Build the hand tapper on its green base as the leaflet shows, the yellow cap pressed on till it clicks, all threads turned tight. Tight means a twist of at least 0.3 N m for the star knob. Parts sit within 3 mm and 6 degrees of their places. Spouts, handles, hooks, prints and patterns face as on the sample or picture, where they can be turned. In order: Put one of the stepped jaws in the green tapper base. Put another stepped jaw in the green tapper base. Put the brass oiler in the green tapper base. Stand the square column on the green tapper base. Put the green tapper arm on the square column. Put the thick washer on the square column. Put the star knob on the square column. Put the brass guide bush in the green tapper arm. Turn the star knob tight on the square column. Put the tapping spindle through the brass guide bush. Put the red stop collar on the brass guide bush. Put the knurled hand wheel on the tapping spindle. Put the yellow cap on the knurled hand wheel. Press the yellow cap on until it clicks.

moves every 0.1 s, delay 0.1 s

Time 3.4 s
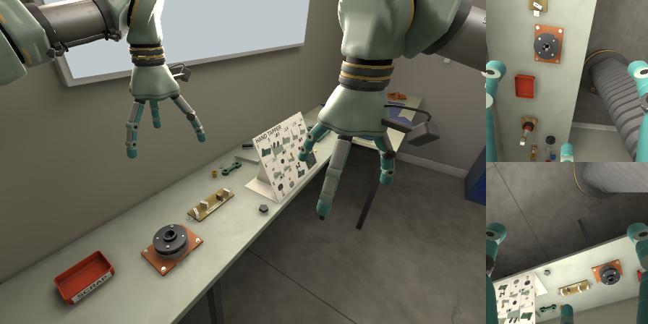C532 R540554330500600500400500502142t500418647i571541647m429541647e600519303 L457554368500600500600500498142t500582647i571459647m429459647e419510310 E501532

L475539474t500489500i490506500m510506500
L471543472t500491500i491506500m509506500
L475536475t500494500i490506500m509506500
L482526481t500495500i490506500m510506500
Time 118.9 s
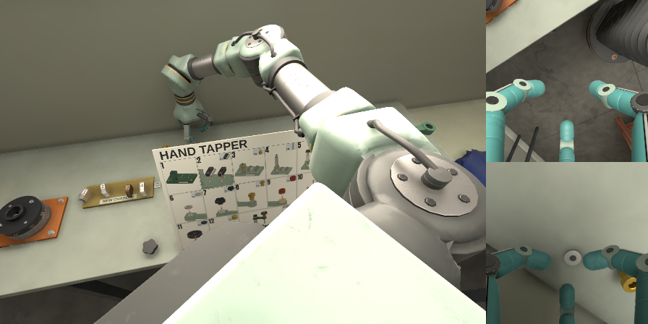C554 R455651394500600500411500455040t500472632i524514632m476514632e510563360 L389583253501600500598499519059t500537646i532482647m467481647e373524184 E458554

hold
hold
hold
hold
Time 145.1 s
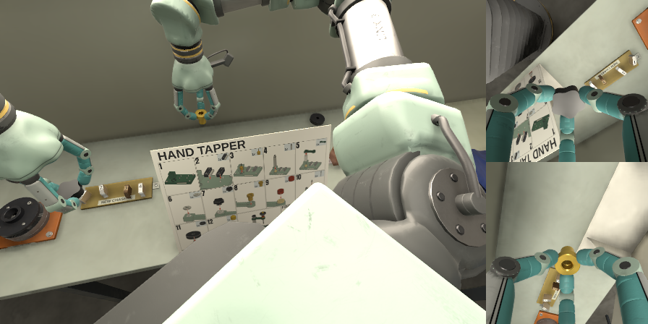C554 R474599365501600501503501400024t500480646i518510646m483510646e548528364 L430582300500600500400500500031t500524646i521488646m480489646e385542255 E458554

R506499502 B489470444
B487465434
B485461426
R502498498500500501500 B484459422
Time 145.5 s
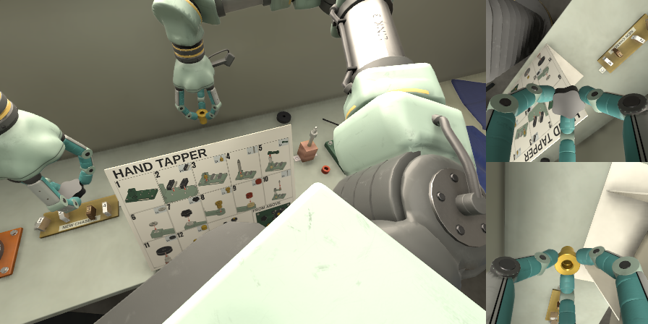C554 R475599365500600500503500400024t500480646i519510646m484510646e550528362 L431582299500600500400500500031t500524646i521488646m480489646e386542257 E458554

Ri486492493 B484459422
B485460425
B486463431
B488468439
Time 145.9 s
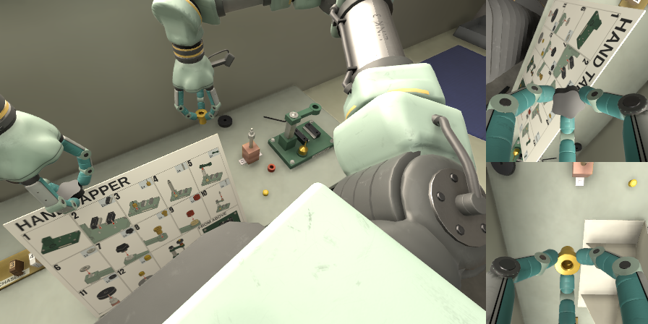C554 R474599365499600500503500400024t500480646i518510646m484510646e548528362 L430582299499600500400499500031t500524646i521488646m480489646e384542255 E458554

B490475451
R497498497 B494482465
B497490481
B499495494
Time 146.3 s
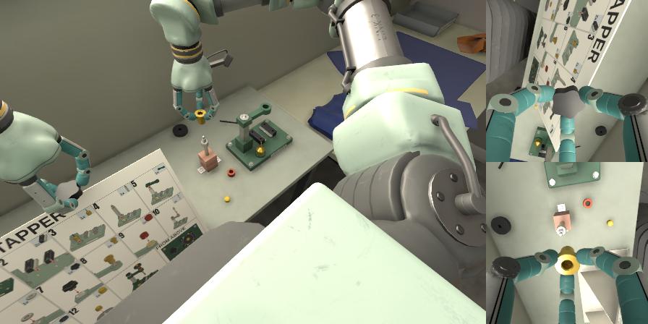C554 R472599364499600500503500400024t500480646i518510646m484510646e541528362 L429582299499600500400499500031t500524646i521488646m480489646e380542251 E458554

B501493500
B502485501
B503476500
B503468500
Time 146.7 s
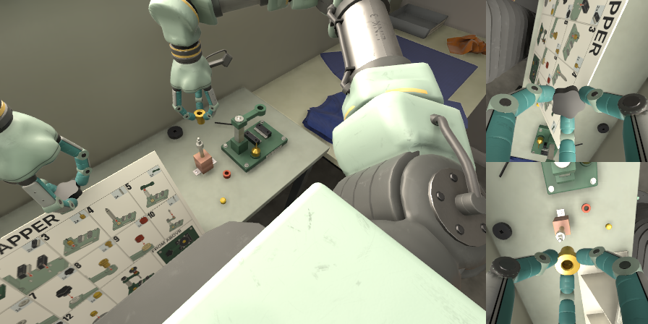C554 R474599366500600501503501400024t500480646i518510646m484510646e547528366 L430583300500600500400500500031t500524646i521488646m480489646e386543255 E458554

B505460500
B505453500
B506447501
B506443501
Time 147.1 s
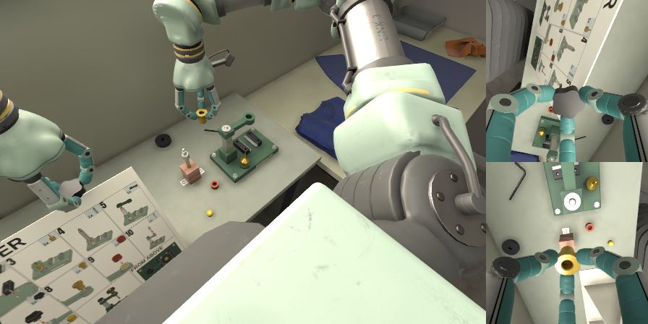C554 R474599365499600500503500400024t500480646i518510646m484510646e545528365 L430582300499600500400499500031t500524646i521488646m480489646e384542254 E458554

B507440501
Ri485492493m514491493 B508438500
B508436500
B508435500
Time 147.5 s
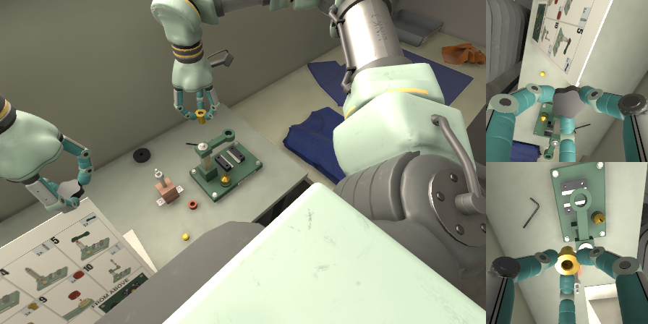C554 R474599365500600500503500400024t500480646i518510646m483509646e546528366 L430582300500600500400500500031t500524646i521488646m480489646e385542255 E458554

B507435500
Lm509508496 B507437500
B507440500
B506445500
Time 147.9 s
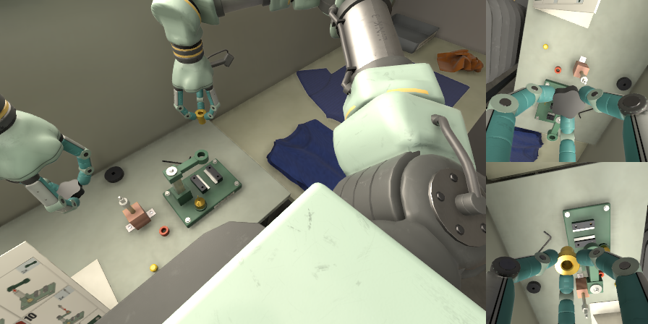C554 R474599365499600500503500400024t500480646i517511646m483509647e545528364 L430582299499600500400499500031t500524646i521488646m480489646e384542254 E458554

B506450500
B505456500
B504463500
B503471500
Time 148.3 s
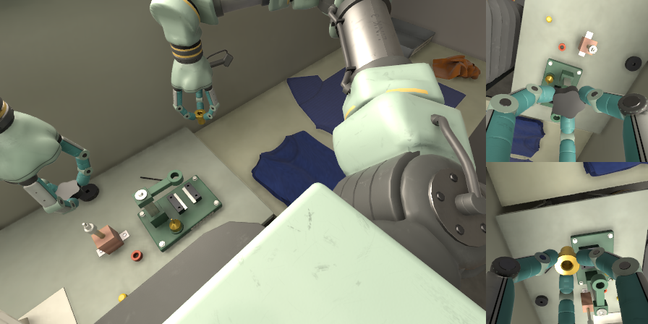C554 R473599365499600500503500400024t500480646i517511646m483509647e544528363 L429582299499600500400499500031t500524646i521488646m480489647e382542252 E458554

Ri487491493m515492492 B503479500
B502487500
hold
hold
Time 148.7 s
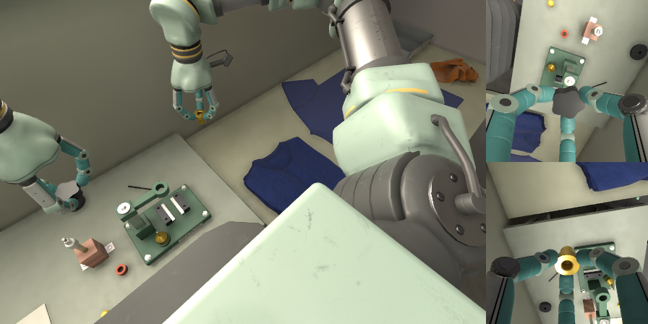C554 R473599364499600500503500400024t500480646i518510646m483509646e542528362 L429582299499600500400499500031t500524646i521488646m480489647e381542250 E458554

hold
hold
hold
hold
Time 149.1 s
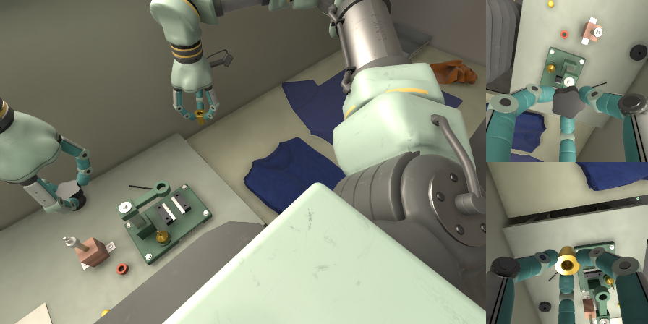C554 R474599365500600500503500400024t500480646i518510646m483509646e544528363 L430582299500600500400500500031t500524646i521488646m480489647e383542253 E458554

hold
hold
hold
hold
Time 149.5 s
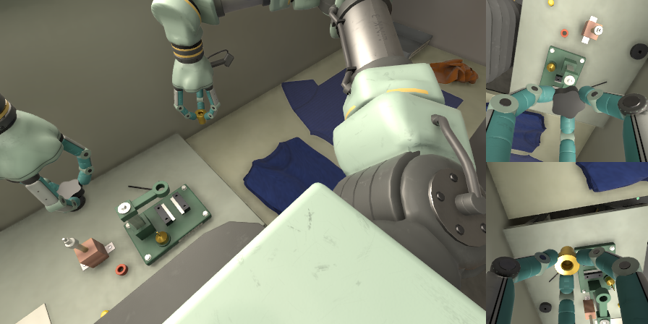C554 R474599365500600500503500400024t500480646i518510646m483509646e543528362 L430582299499600500400499500031t500524646i521488646m480489647e382542252 E458554

R500498498 E504500
Li491508495m510508495 E523501
E554503
E590504
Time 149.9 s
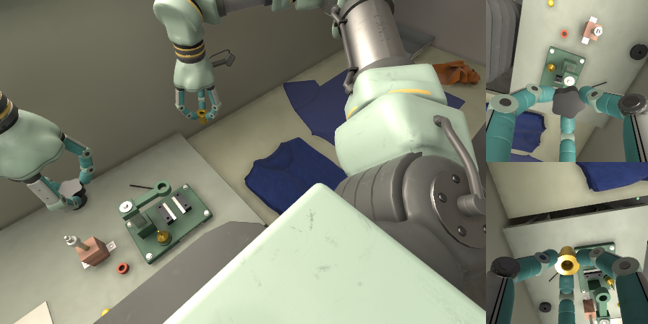C554 R479599366500600500499500400024t500480646i518510646m483509646e549528361 L432582302500600500400500504031t500524646i521488646m480489647e383542257 E460554

E617505
E630506
E624506
E600505
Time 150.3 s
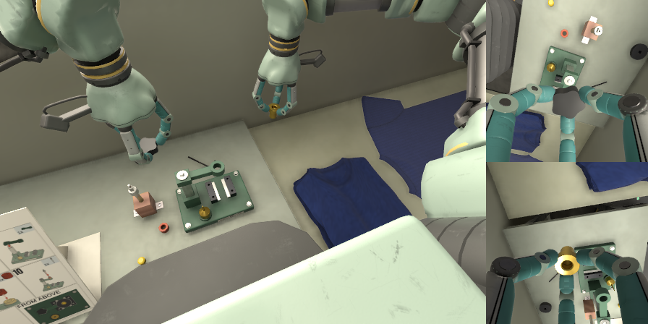C555 R539599363500600500455500411024t500480646i518510646m483509646e599528327 L469582326499600500412499548031t500524646i521488646m480489646e404542307 E487555

E563503
hold
hold
hold
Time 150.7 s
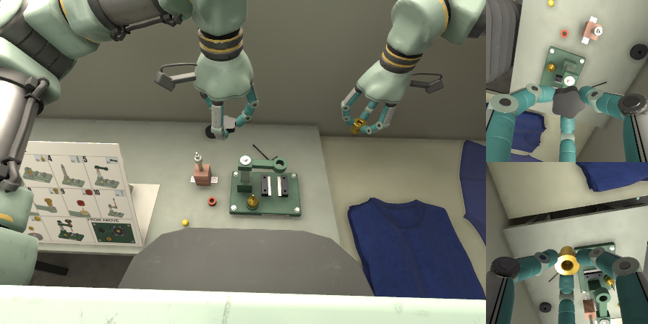C556 R572599348500600500433500426024t500480646i518510646m483509646e621528297 L495582331500600500429499570031t500524646i521488646m480489646e428542331 E502556

hold
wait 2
L501500499500494500500
Rt500512494i487491493m515493492 L502502500500488500500
L505506502500483500500
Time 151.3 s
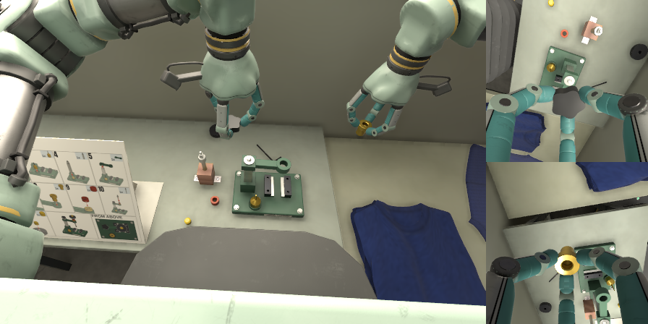C556 R573599347500600500432500427024t500480646i518510646m483509646e621528296 L496582331499600500427499568031t500524646i521488646m480489646e429542332 E503556

L506511503500481500500
L507514503499481500500t500488495i492508496
L506516503499481500500
L506515503500482500500
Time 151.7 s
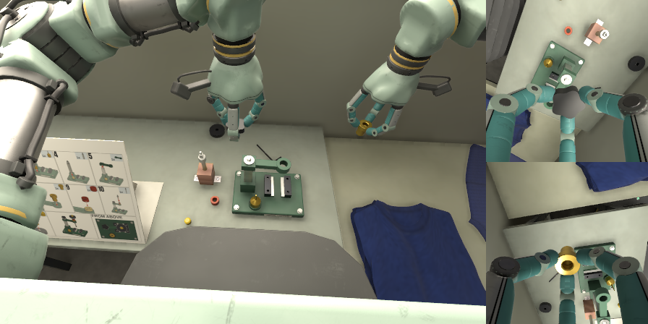C556 R573599347500600500432500427024t500480646i518510646m484510646e621528296 L498586333499600499414500551031t500524646i521489646m480489646e431547332 E503556

L506516502500482501500e507509502
L506515502500481501500
L506516502500481501500
L506516503500481500500
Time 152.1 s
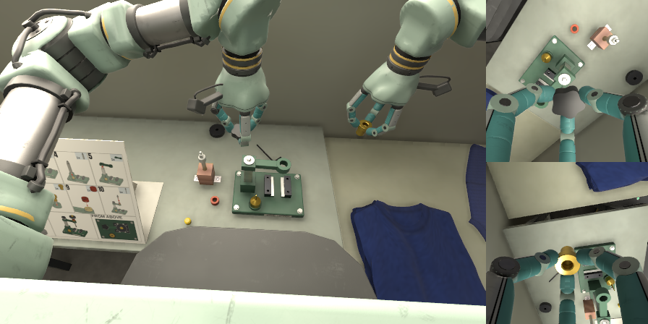C556 R573599347500600500432500427024t500480646i518510646m484510646e621528296 L500591334498600499405499532031t500524646i521489646m480489646e434551333 E503556

Rm514491493 L506516503500482500500
L506516503500482500500e505514500
L505516502500482500500e506510500
L505516502500481500500e506509500
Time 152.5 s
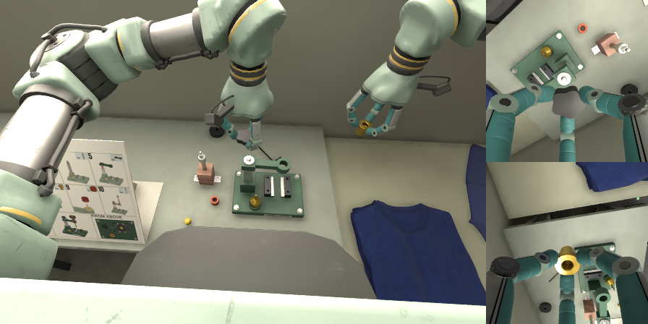C556 R573599347500600500432500427024t500480646i518510646m483510646e621528296 L503597335498600498401498511031t500524646i521489646m480489646e436555333 E503556

L504516501500481501500e507512500
L503515501500481501500
L502512501500482501500
L501508500500484500500
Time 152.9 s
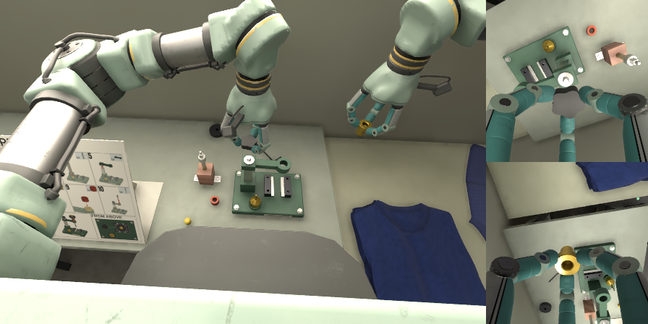C556 R573598347500600500432500427024t500480646i518510646m483510646e621528296 L505602336497600498401497489031t500524646i521489646m480489646e438559333 E503556

L500505499501488500500
hold
L499500498500497500500
L499499499
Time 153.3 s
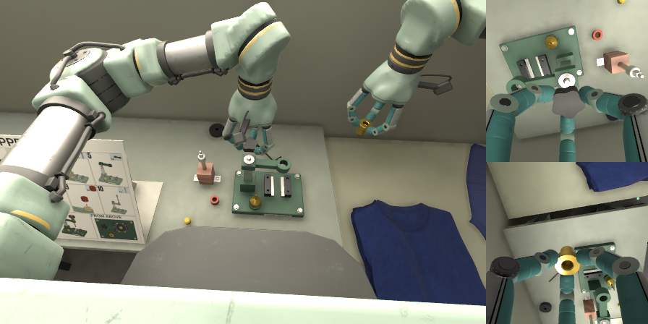C556 R573598347500600501432500427024t500480646i518510646m483510646e621528296 L505604336498600498403497476031t500524646i521489646m480489646e438561332 E503556

hold
hold
hold
L498504498501500499500
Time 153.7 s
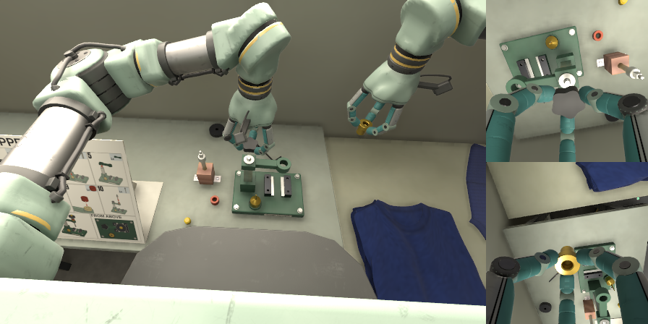C556 R573598347500600500432500427024t500480646i518510646m483510646e621528296 L505604337498600497403497475031t500524646i521489646m480489646e438561333 E503556

L498510497502500499500
L497515496
L497516496502500499500
L498514497
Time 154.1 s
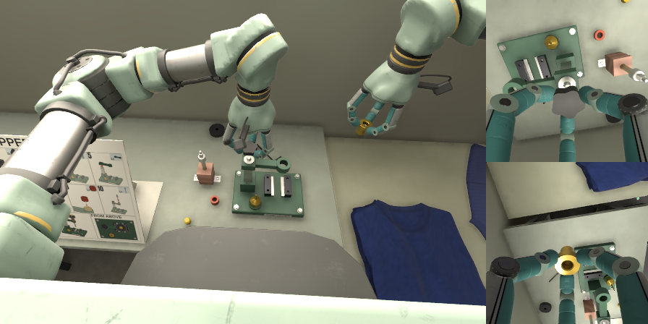C556 R573598347500600500432500427024t500480646i518510646m483510646e621528296 L505609336498600499403498475031t500524646i521489646m480489646e437564332 E503556

L498512498
L499508499
Rt500511495i486492493 L499505499
L498503499
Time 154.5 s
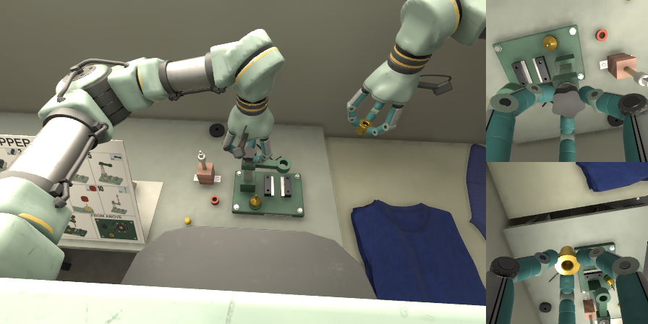C556 R573598347500600500432500427024t500480646i518510646m483510646e621528296 L505613336499600500403499475031t500524646i521489646m480489646e436567331 E503556

L498502498501500499500
hold
Lt499488495i491508496m512509495
Lt499486494i489509494m513510493
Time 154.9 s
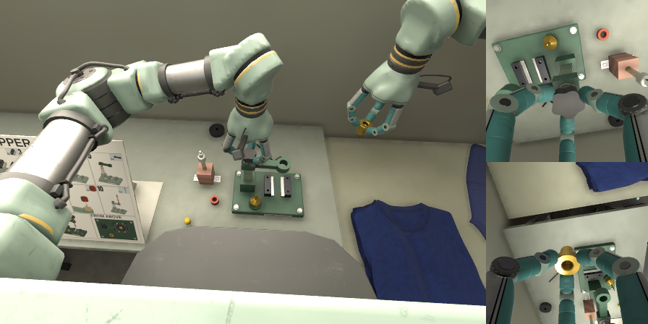C556 R573598347500600500432500427024t500480646i518510646m483509647e621528296 L504613336500600500403500475030t500523646i521488646m480489646e436568331 E503556

Li487511493m515511492
Lt499485494i486511493m516512492
hold
L498499499500512500500t499478490i478516487m523516486
L498499499500533500500t499475486i474518482m528519481
L498499499500553500500t499474486i473519482
L498499499500565500500t499475486
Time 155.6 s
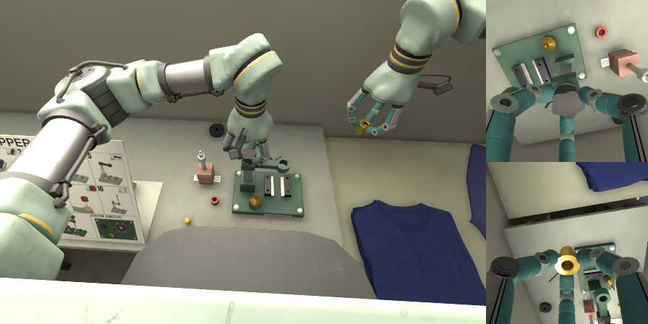C556 R573598347500600500432500427024t500480646i518510646m483509647e621528296 L504613336500600500400500495029t500523646i520488646m481489646e435565332 E503556

L498499498500569500500t499475486
L498499499500569500500
L498499498500569500500
L498499499500570500500
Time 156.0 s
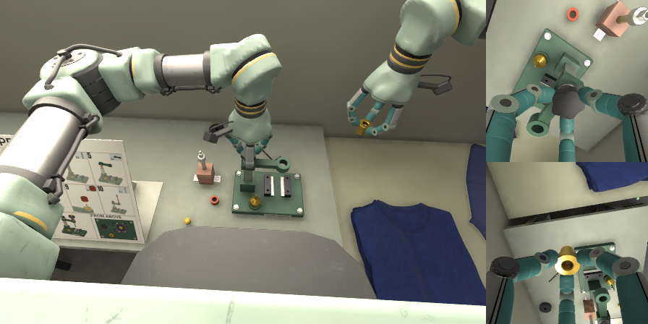C556 R573598347500600500432500427024t500480646i518510646m483509647e621528296 L504613336500600500425500566029t500522645i520488645m481489646e434558332 E503556

L498499499500570501500
L498499499500570501500
L498498499500569500500e502482501
L498498499500569500500
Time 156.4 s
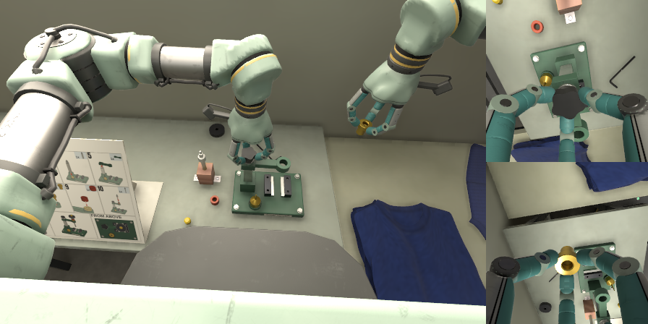C556 R573598347500600500432500427024t500480646i518510646m483509647e621528296 L504613336500600500496500600029t500523645i520488645m481489646e434550333 E503556

L498498499500569500500
L499498499500569500500i475519482m529519480
L499498499500570500500
L499498499500570500500
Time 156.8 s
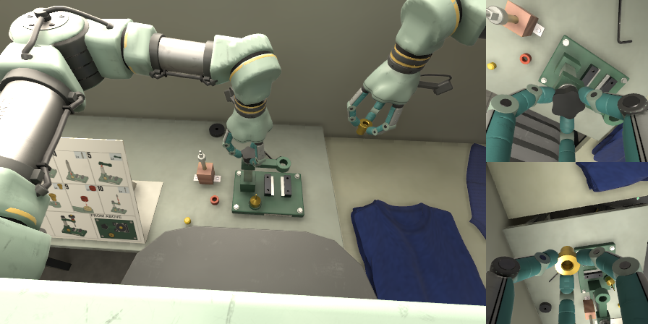C556 R573598347500600500432500427024t500480646i518510646m483509647e621527296 L504613336500600500568500573029t500523645i520488645m481489646e435544333 E503556

L499498499501570500500
L499498499501569500500
L499498499500569500500
L499498499500569500500
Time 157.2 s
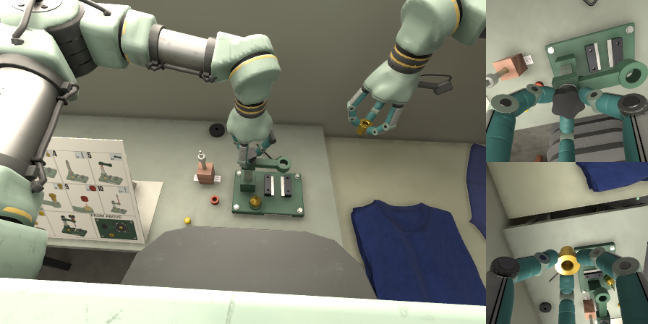C556 R573598347500600500432500427024t500480646i518510646m483509647e621527296 L504613336500600500600500502029t500523645i520488645m481489646e436538332 E503556

L499498499500569500500
L499498499500569500500
L499498499500569500500
L499498499500570500500
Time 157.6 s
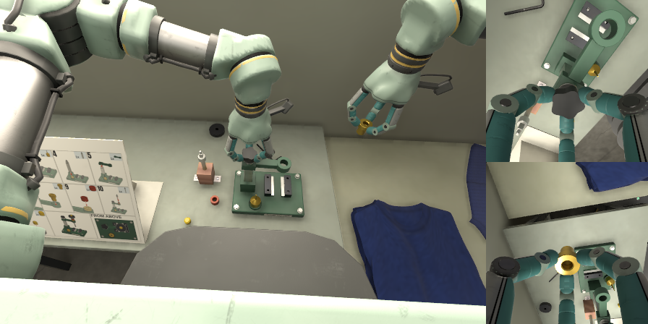C556 R573598347500600500432500427024t500480646i518510646m483509647e621527296 L504613336500600500571500430029t500523645i520488645m481489646e437533332 E503556

L499498498500570500500
L499498498500570500500
L499498498500569500500
L499498498500569500500
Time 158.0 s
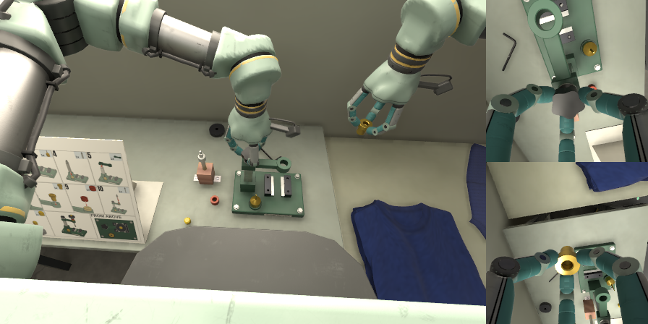C556 R573598347500600500432500427024t500480646i518510646m483509647e621527296 L504613336500600500499500400029t500523645i520488645m481489646e439529331 E503556

L499498499500557500500
L499498498500536500500
L499498498500516500500
hold
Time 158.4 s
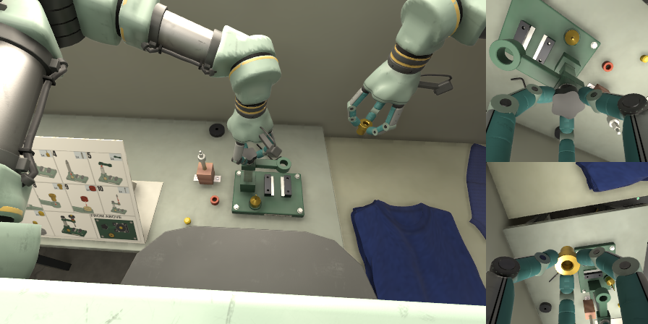C556 R573598347500600500432500427024t500480646i518510646m483509647e621527296 L504613336500600500443500418029t500523645i520488645m481489646e439527331 E503556

hold
hold
L498498498500523500500
L498498499500543500500
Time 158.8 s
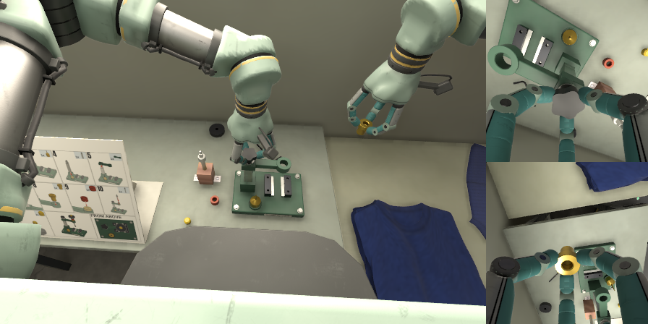C556 R573598347500600500432500427024t500480646i518510646m483509647e621527296 L504613336500600500441500419029t500523645i520488645m481489646e440527330 E503556

Ri486490492m515492492 L498498499500542500500
L499498498500525500500t499475487i475519483m528520480
hold
hold
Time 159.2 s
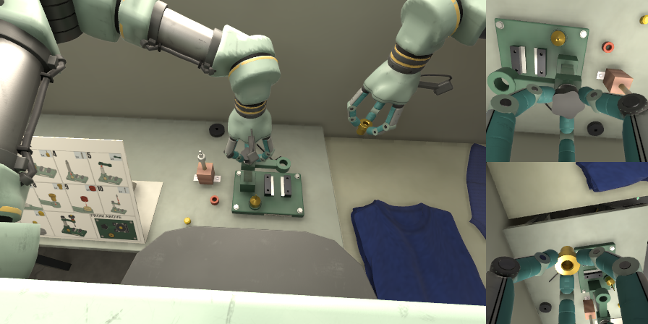C556 R573598347500600500432500427024t500480646i518510646m483510646e621527296 L504613336500600501414500449029t500523645i520488645m481489646e440526330 E503556

hold
Lt499481491i480515489m522516486
L498499499500496500500t500493497i493506497m508506496
L498499499500477500500t500501500i501500500m499500500
L498499499500454500500t500502500i501499500m498499500
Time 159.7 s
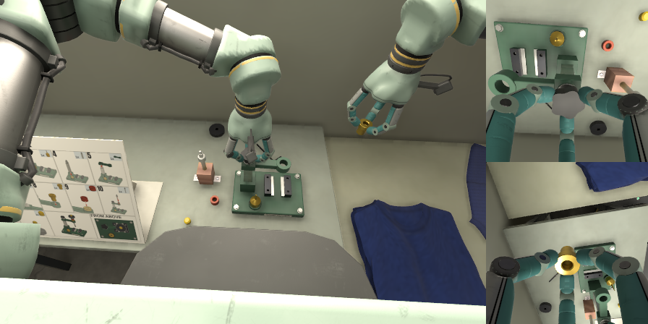C556 R573598347500600500432500427024t500480646i518510646m483510646e621527296 L504613336500600501415500448031t500524646i521488646m481488646e440526330 E503556

L498499498500437499500t500503500i502498500m497499500
L499499498500430499500t500504500i503498500m497499500e495515504
L499499499500428499500t500505500i504498500m494498500
L499499499500427500500m494498499
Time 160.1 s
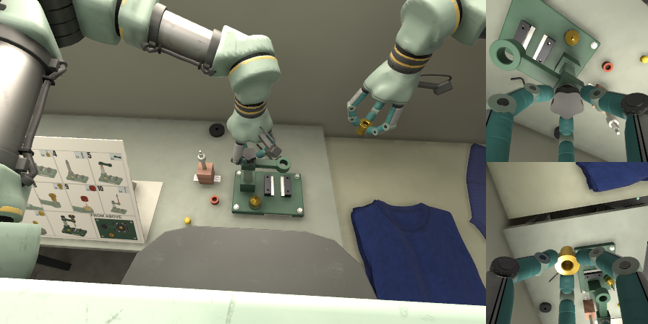C556 R573598347500600500432500427024t500480646i518510646m483510646e621527296 L504614336500600500467500406038t500528646i524486646m477486647e438530331 E503556

L499500499500427500500m496498500
L499500498500427500500m499499500
L499499499500427499500
L499498499501427499500t500500501
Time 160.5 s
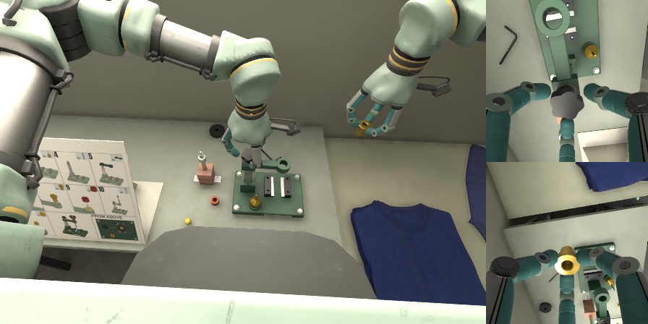C556 R573599347500600500432500427024t500480646i518510646m483510646e621528296 L504614336500600500548500412045t500530646i526485646m473484647e437535332 E503556

L498499499500428500500
L499498499500428500500
L499499499500427500500
Ri486492492 L499498499501427500500
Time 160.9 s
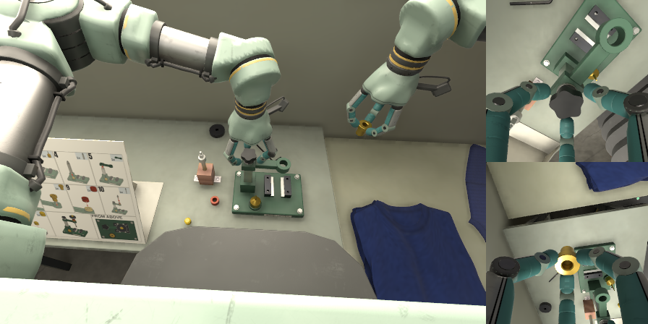C556 R573599347500600500432500427024t500480646i518510646m483510646e621528296 L504614336500600500597500477045t500531647i526485646m473484647e436539332 E503556

L499499498501427500500
L499499498500428500500e496521501
L499499498500428499500
L499499499500428499500
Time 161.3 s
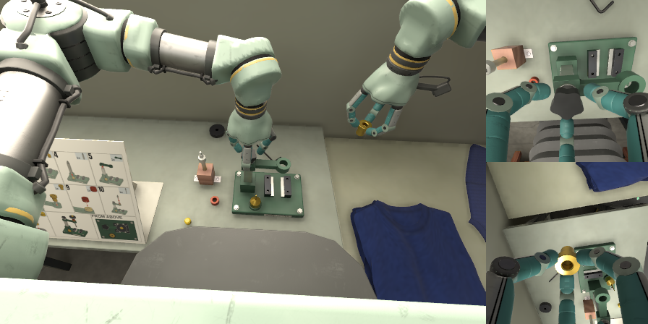C556 R573599347500600501432500427024t500480646i518510646m483510646e621528296 L504614336500600500582500557045t500531647i526485646m473484647e435545333 E503556

L499499499500427500500
L499499499500427500500
L499499499500427500500
L499499498500427500500
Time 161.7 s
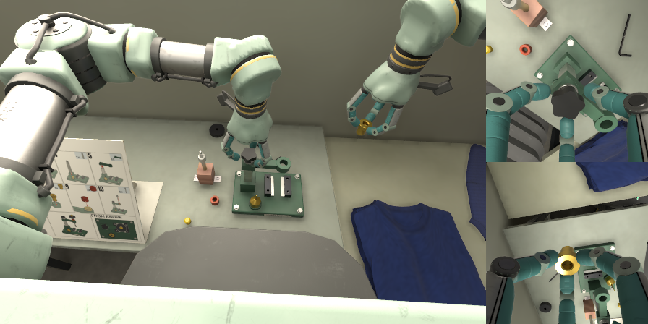C556 R573598347500600501432500427024t500480646i518510646m483510646e621528296 L504614336500600500512500599045t500531647i526485646m473484647e434551333 E503556

L498498499500428500500
L498499499500428500500e501526498
L498499499501428500500
L499499498501427500500
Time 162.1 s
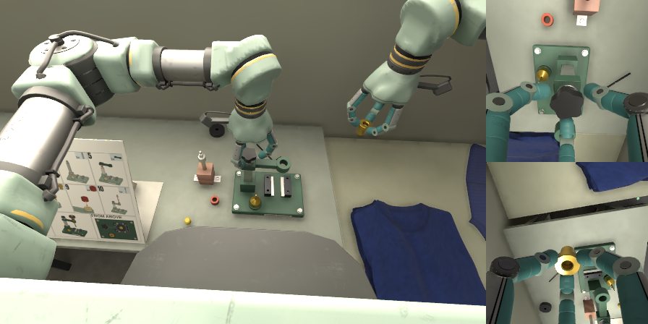C556 R573598347500600500432500427024t500480646i518510646m483510646e621528296 L504614336500600500435500576045t500531647i526485646m473484647e434559332 E503556

L499499498500427500500
L499499498500431499500
L499499499500451499500
L499499499500474500500
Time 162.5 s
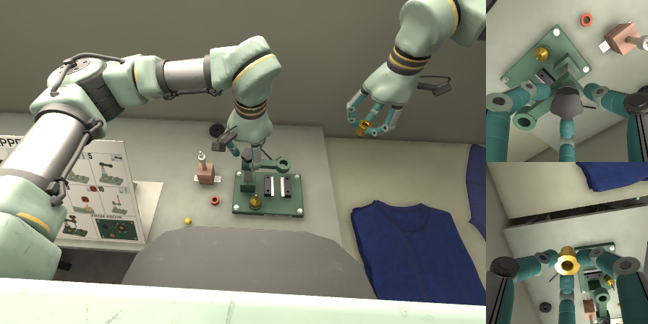C556 R573599347500600500432500427024t500480646i518510646m483510646e621528296 L504614336500600500400500504045t500531647i526485646m473484647e435567331 E503556

L499499499500491500500
Lt500495500i497502500m503502500
Lt500494500i496502500m504503500
Lt500494500
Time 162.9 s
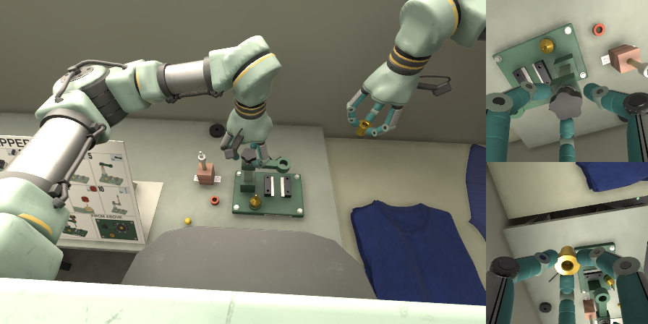C556 R573599347500600500432500427024t500480646i518510646m483510646e621528296 L504614336500600500401500489042t500528647i525486646m474485647e435567331 E503556

Lt500494500i496502500m504502500
Lt500500499i496502500m504502500
Lt500501499m504502500
Lt500494498i496503498m505503498
Lt500483494i484509492m517509492
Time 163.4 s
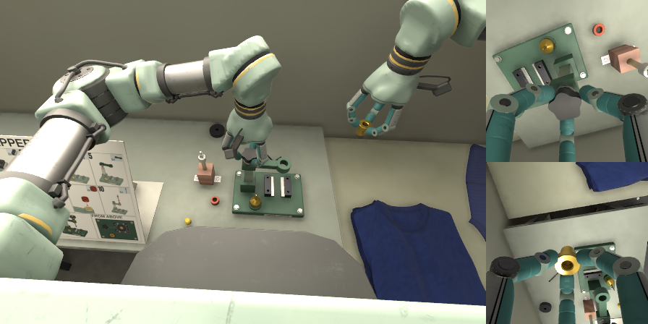C556 R573599347500600500432500427024t500480646i518510646m483510646e621528296 L504614336500600500401500489034t500526647i521488647m478488647e435567331 E503556

Lt500474488i474515483m527515483
Lt500473486i470517480m530517480
L500498499500504500500
L500498498500523500500
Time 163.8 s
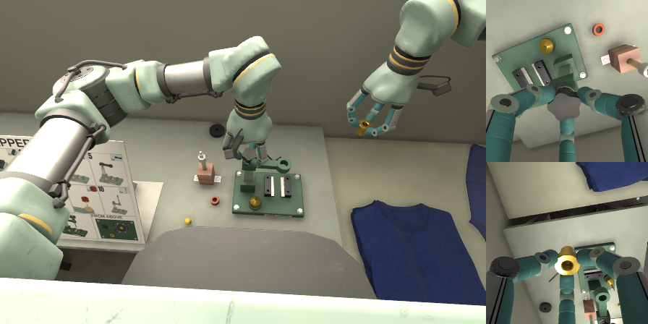C556 R573599347500600500432500427024t500480646i518510646m483510646e621528296 L504614336500600500401500490029t500521646i520488646m480489646e435567331 E503556

L500498499500546500500
L500498499500564500500m530515481
L500497499500571500500
L500497498500573500500
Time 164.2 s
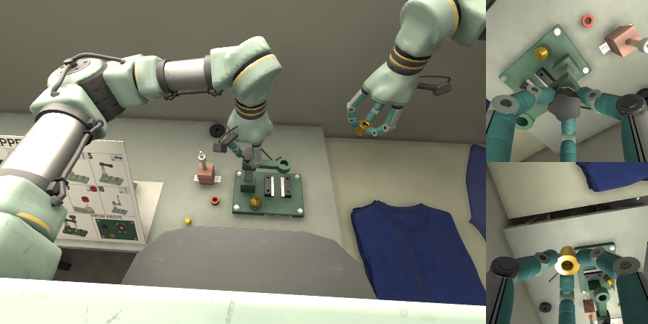C556 R573599347500600500432500427024t500480646i518510646m483510646e621528296 L504614336500600500408500539029t500522646i519488646m479490646e435561332 E503556

L499498498500573500500i472519481m531514481
L499498497500573500500
L499497498500573500500
L499497498500572500500
